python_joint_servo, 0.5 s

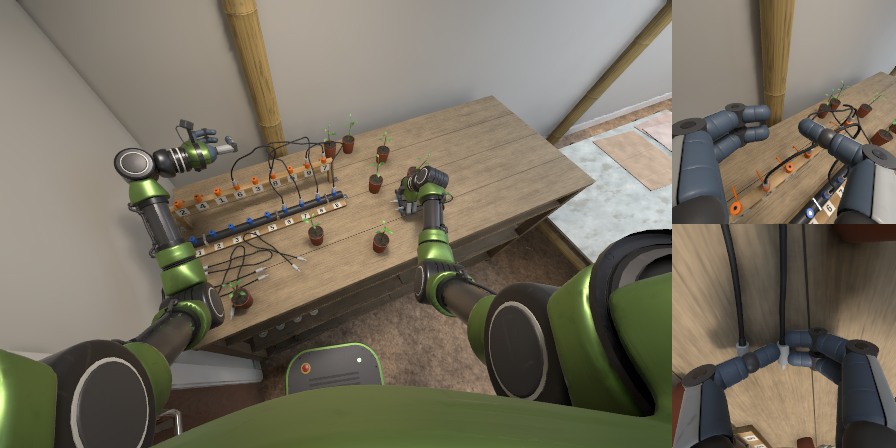R joints 17 22 69 22 -62 150, 626 -341 865, -10 9 -99, -98 -18 8, 4, tips 0 -12 126, 12 9 130, -12 10 130. L joints 18 24 97 74 -90 43, 729 234 1203, 88 -36 -31, -38 -93 0, 28, tips 0 23 129, 12 -22 131, -12 -22 130. Torso joints 717. Base. Camera 102 -9 1707, 50 -7 -86, -13 -99 0
right.servo_j([0.297, 0.382, 1.208, 0.390, -1.086, 2.611])
right.gripper.move(0.004)
right.move_thumb(0.000, -0.012, 0.126)
right.move_index(0.012, 0.009, 0.130)
right.move_middle(-0.012, 0.010, 0.130)
left.servo_j([0.322, 0.418, 1.689, 1.292, -1.578, 0.754])
left.gripper.move(0.028)
left.move_thumb(0.000, 0.023, 0.129)
left.move_index(0.012, -0.022, 0.131)
left.move_middle(-0.012, -0.022, 0.130)
torso.move(0.717)
base.move(0.000, 0.000, 0.000)

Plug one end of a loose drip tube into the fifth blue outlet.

right.servo_j([0.304, 0.399, 1.438, 0.379, -1.303, 2.596])
right.gripper.move(0.000)
right.move_thumb(0.000, -0.006, 0.124)
right.move_index(0.012, 0.002, 0.126)
right.move_middle(-0.012, 0.003, 0.126)
left.servo_j([0.291, 0.391, 1.749, 1.255, -1.546, 0.797])
left.move_thumb(0.000, 0.024, 0.129)
left.move_middle(-0.012, -0.022, 0.131)
